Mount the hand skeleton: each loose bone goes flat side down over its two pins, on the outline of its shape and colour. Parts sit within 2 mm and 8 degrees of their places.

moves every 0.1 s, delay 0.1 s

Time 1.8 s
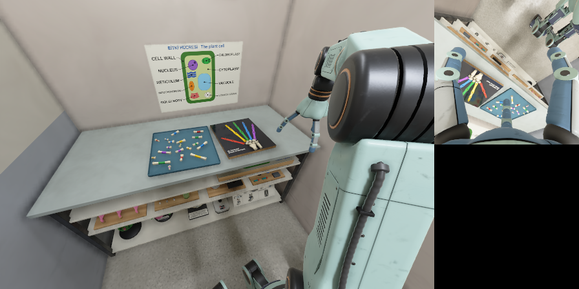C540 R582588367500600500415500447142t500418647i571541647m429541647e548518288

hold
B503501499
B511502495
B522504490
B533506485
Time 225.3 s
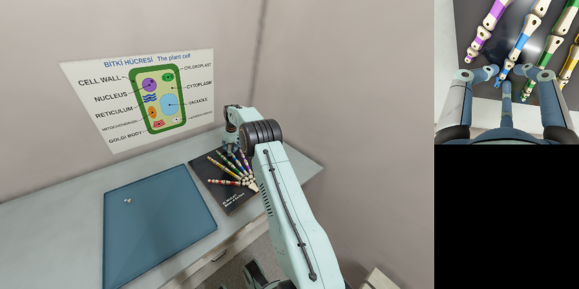C540 R521653415502600494406500467031t500476646i520511646m480512646e531567336

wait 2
R499500500m498501501
Rm499500501
R499500500499500500500m500500501
R500498500
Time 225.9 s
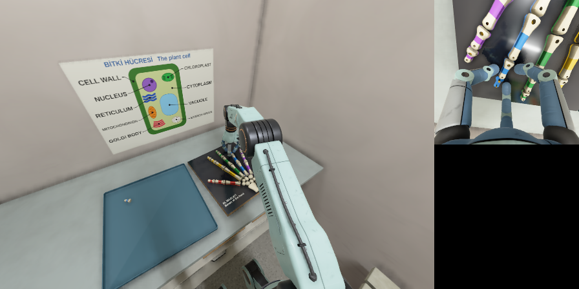C540 R521653415502600494406500467034t500476646i521512646m476513647e531568336

R500496500m501500501
R500492500m502499500
R500488500m503499499
R497485498m502499499
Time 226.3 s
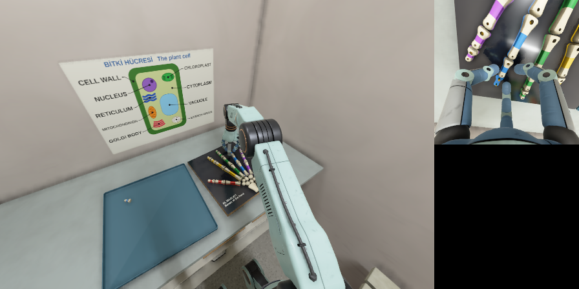C540 R521651415502600493406500467034t500476646i521512646m477513647e531566336

R492483495500498500500
R483484489501495500500
R471486481501492500500
R460490475500489500500
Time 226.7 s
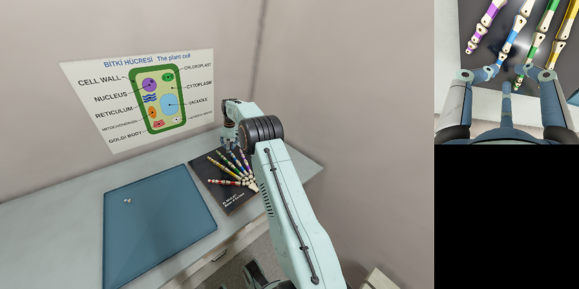C540 R515644412502600495407500462033t500476646i521512646m479512646e527559331

R453493470500486500500
R450497468500486501500
R449499468501486501500
R450499468501486501500
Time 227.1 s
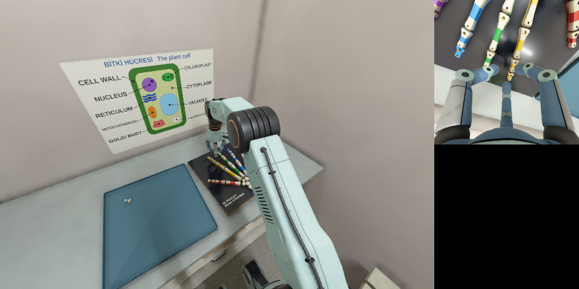C540 R495641399503600496417500445033t500476646i521512646m479512646e518550322

R448500467500486501500
R449500468500486500500
R449500468500485501500
R449499468500486501500
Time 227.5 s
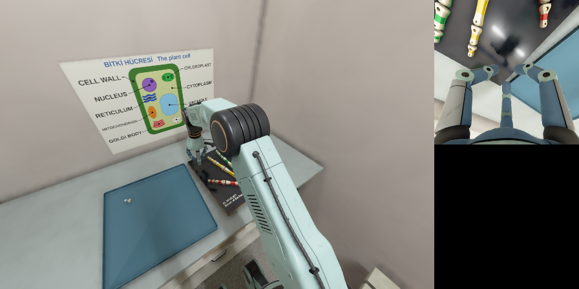C540 R472641385503600498431500428033t500476646i521512646m479512646e509547315

R450500468500486501500
R449500468500486501500
R448500467500486501500
R450500468500486501500
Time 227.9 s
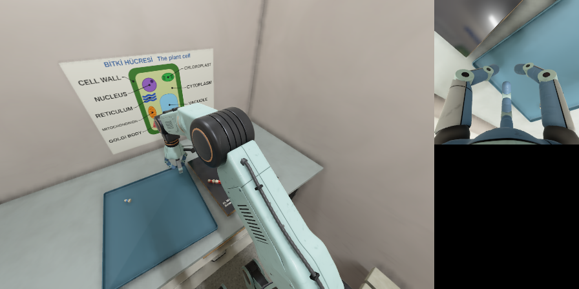C540 R452641372503600498446500416033t500476646i521512646m479512646e501547310

R449500468500485501500
R449502468500486501500
R448505467500486502500
R449508468500486502500
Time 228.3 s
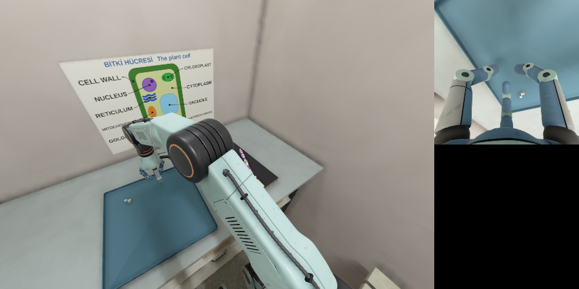C540 R430641358502600499466500406033t500476646i521512646m479512646e491552305

R451510469500486501500
R455512471500487501500
R464513477500490501500
R474514484500493501500
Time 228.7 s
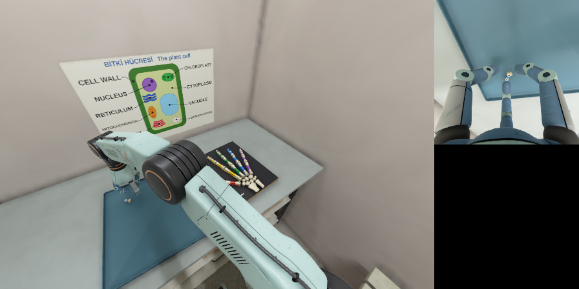C540 R408646345501600500486500401033t500476646i521512646m479512646e479562300

R484515490500496501500
R491512494500497501500
R496507498
hold
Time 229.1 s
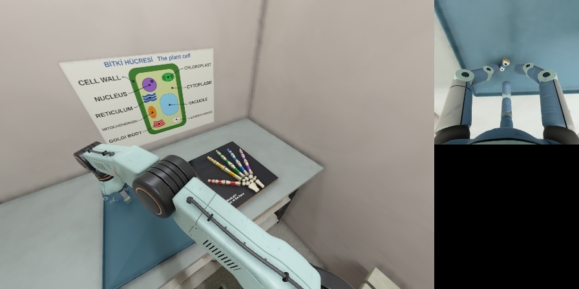C540 R400652339500600500494500400033t500476646i521512646m479512646e473570298

hold
hold
hold
R501505501
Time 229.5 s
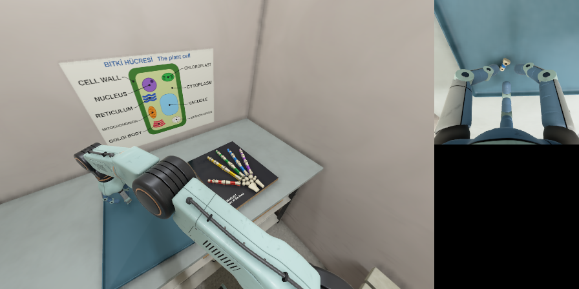C540 R400652340500600500494500400033t500476646i521512646m479512646e473570298

R501509502
R500512502
R500512501
R500509501
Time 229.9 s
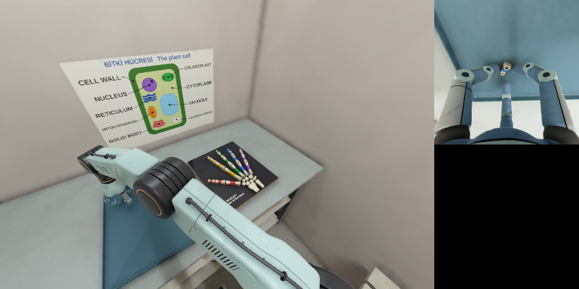C540 R400657340500600500494500400033t500476646i521512646m479512646e473572298

R500506501
hold
hold
Rt500505500i496498500m505497500
Rt500511500i490495500m510494500
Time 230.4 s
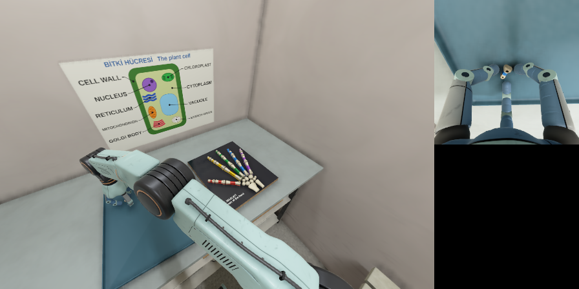C540 R400658340500600500494500400032t500476646i521512646m479512646e473573299

Rt500511500m510494500
Rt500501499i498499499m502499499
Rt500503499i496497498m504498498
hold
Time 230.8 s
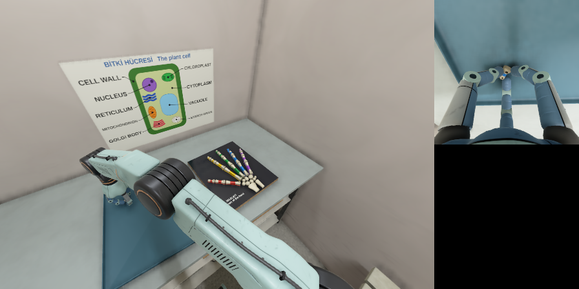C540 R400658340500600500494500400016t500484646i514509646m487507646e473573299

Ri497497499
hold
hold
R500498500i497497498
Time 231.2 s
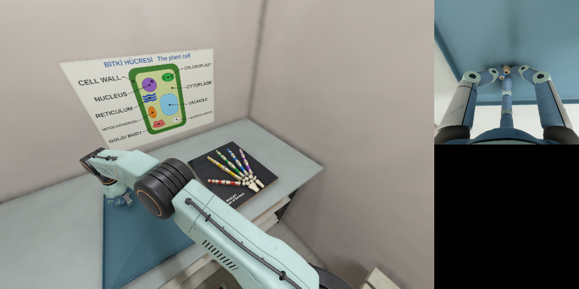C540 R400658340500600500494500400013t500485646i514508646m489507645e473573299

R500494500
R500489500i497497499
R500488499t500503498i498497499
R500492499
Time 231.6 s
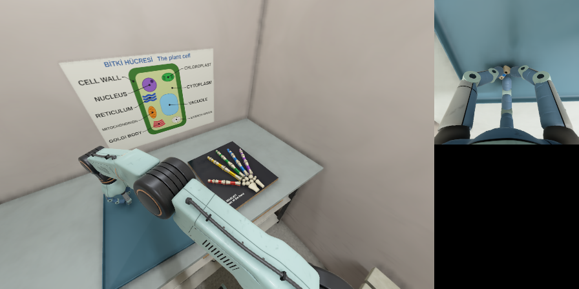C540 R400656340500600500494500400012t500485647i513508646m490506645e473572298

R500497500
hold
hold
R505486504500501500500
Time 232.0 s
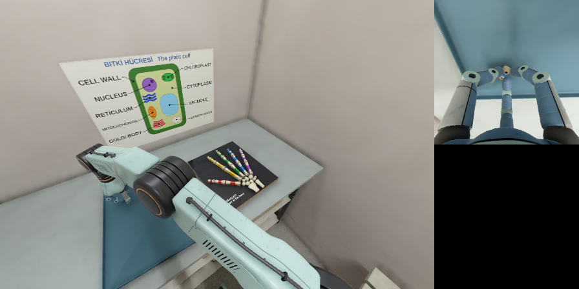C540 R400654340500600500494500400012t500485646i513508646m490506645e473571298

R512474509500503500500
R524473516500506500500
R535480523500509500500
R543486530500511500500
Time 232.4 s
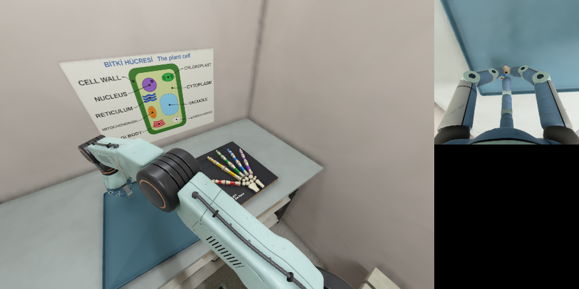C540 R407645346500600500488500401012t500485646i513508646m490506645e481560300

R548492533500512500500
R549496534500512499500
R550499535500512499500
R551500536500513500500
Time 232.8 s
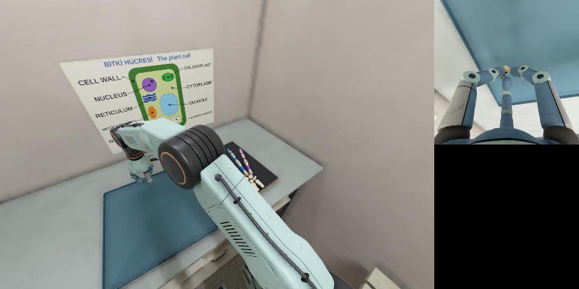C540 R426641358500600500472500404012t500485646i513508646m490506645e490553304

R549500534500513500500
R551500535500513499500i499496499m501499499
R550500535500512499500
R549500535500512500500
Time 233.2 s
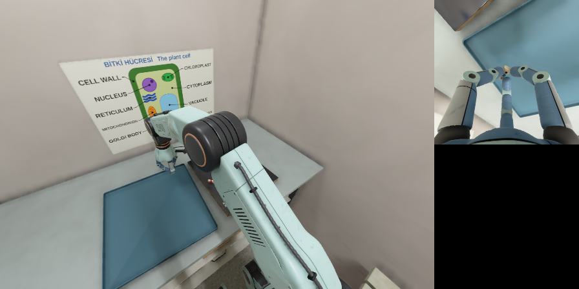C540 R451641375500600500452500412012t500485646i513508646m490506645e503548312

R550500535501513500500
R550500535501513499500
R551500535500513499500
R550501535500513499500
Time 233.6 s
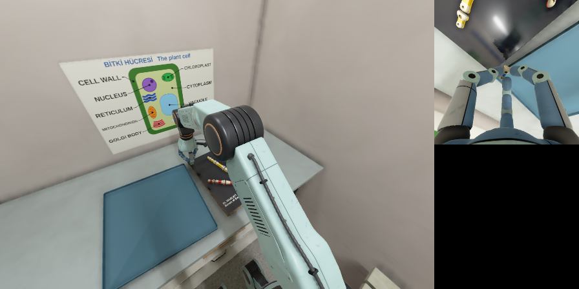C540 R473641390500600500436500423012t500485646i514507646m490506644e512549319

R550501535500513500500
R550502535500512500500
R550504535500512499500
R548506534501512499500
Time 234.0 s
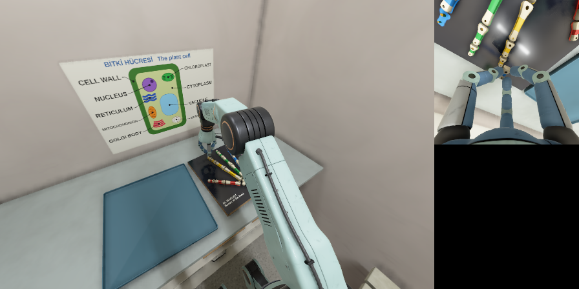C540 R495642406500600500422499437012t500485646i514507646m490506644e521556327

R547508532501512500500t500504499m500498500
R540508527500511500500
R530508521500508500500
R520509515501505499500
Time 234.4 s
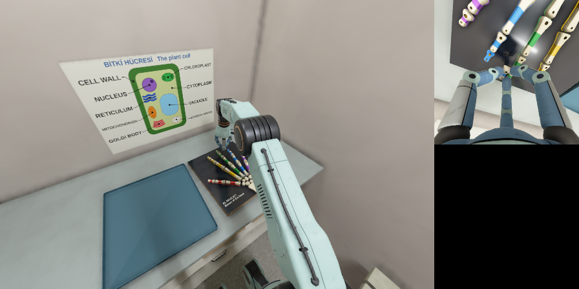C540 R514645418500600499413499451012t500485646i514507646m490506645e529567335

R512509509501503499500
R505507504
R502504501
hold
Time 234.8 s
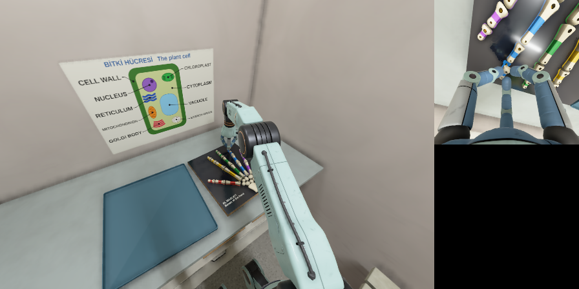C540 R519648422500600500411500455012t500485647i514507646m490506645e530570337

hold
R499500500
hold
hold
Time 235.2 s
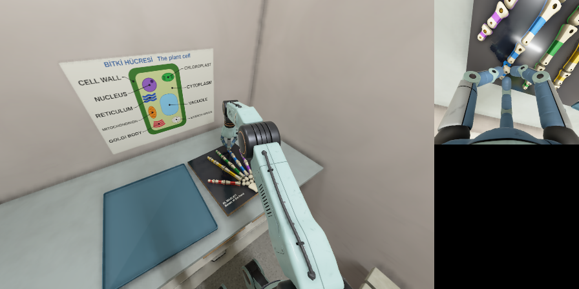C540 R519649422500600500411501455012t500485647i514507646m490506645e530570337

hold
R499502500500501499500
R498504500501502498500
R498506500
R500506500
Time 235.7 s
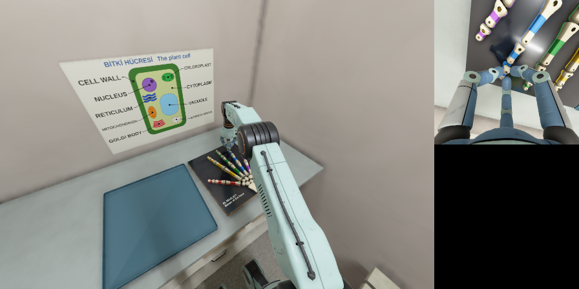C540 R518650422502600501410503456012t500485647i514507646m490506645e530570337

R501507500
R500506500
R499505500
R500504500
